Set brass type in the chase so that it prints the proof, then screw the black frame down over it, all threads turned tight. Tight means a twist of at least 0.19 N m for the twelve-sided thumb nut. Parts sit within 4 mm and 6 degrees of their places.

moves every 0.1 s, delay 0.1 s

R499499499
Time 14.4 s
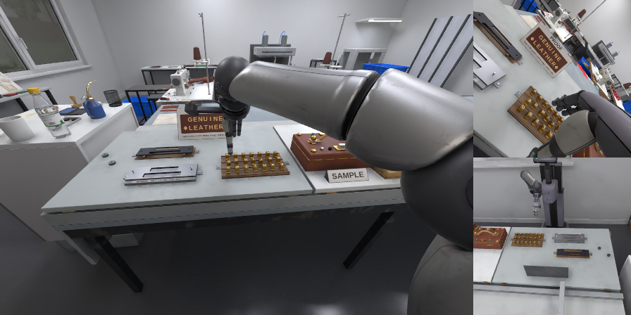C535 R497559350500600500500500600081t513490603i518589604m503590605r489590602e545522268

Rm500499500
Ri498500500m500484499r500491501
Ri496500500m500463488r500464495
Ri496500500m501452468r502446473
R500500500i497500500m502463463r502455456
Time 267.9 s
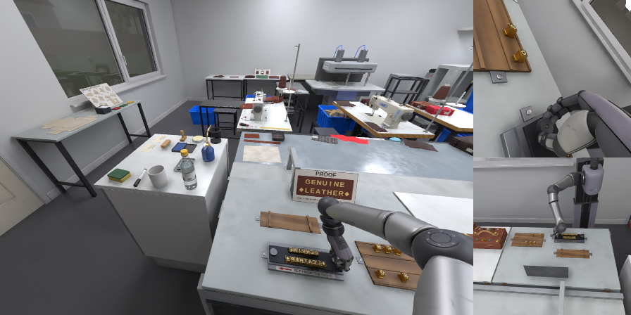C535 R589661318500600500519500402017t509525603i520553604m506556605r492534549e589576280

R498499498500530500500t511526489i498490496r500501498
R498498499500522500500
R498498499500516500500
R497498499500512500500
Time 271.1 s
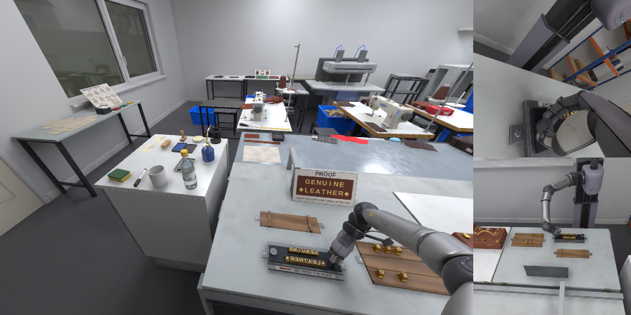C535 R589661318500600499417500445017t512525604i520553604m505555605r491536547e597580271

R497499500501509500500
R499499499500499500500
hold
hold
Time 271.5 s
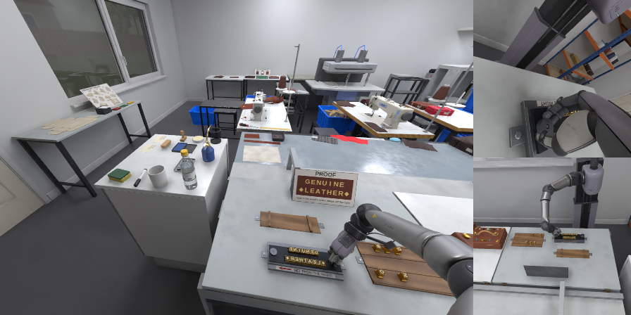C535 R589661318500600500415499447017t513525604i520553604m505555605r491536547e597580271

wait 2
Rt508520492i498492497m499489495
Rt503507498i499497499m500496499
R499499500500500500500t500499500i500501500m500501500
R499498500t500498500i500502500m501502500
R499493500t501497500i500504500m500503500
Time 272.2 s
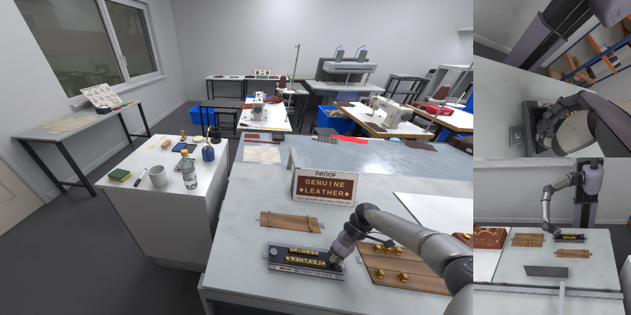C535 R590661318500600499416499446020t512523604i520554604m505557605r491536547e597580271

R499486500t501496500i500504500m500504500
R499475499t500490500i500511501m500509500r500499504
R497465498t500492501i500509501m500506500
R492454491500501500500i500506501r500499504
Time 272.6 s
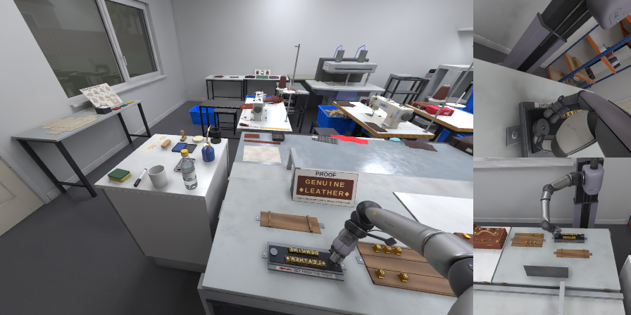C535 R589656318500600499416499446034t513516604i520562605m505563605r492536549e599577268

R484446483m500501500r500499504
R472448471r500499504
R463456463501500500500r500499504
R463468462
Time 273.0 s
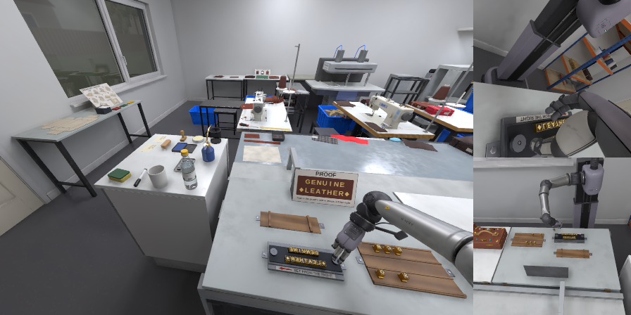C535 R584640312500600500416500446040t513513605i520565606m505566605r492534554e605573256

R468477468
R479486480
hold
hold
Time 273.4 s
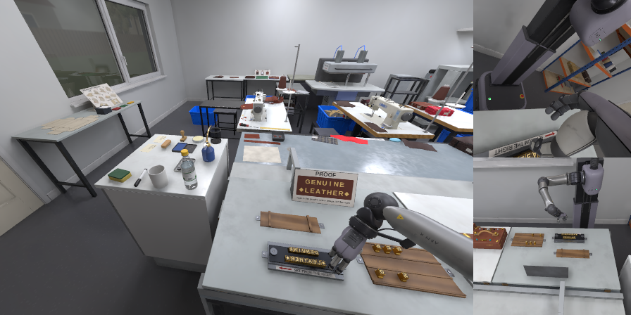C535 R575633303500600501416500446040t513513605i520565606m505566605r492534556e608575248

R498499499
hold
hold
hold
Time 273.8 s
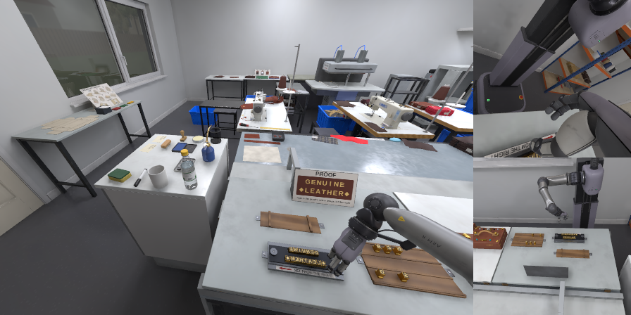C535 R574633303500600500416500446040t513513605i520565606m505566605r492534556e608575247

hold
hold
hold
hold
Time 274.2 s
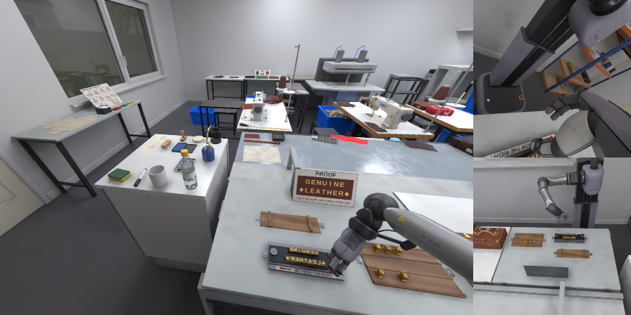C535 R574633302500600500416500446040t513513605i520565606m505566605r492534556e608575247

hold
hold
hold
hold
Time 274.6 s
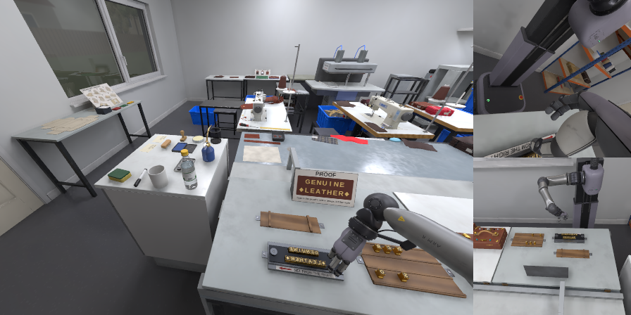C535 R574633302500600500416500446040t513513605i520565606m505566605r492534556e608575247

done
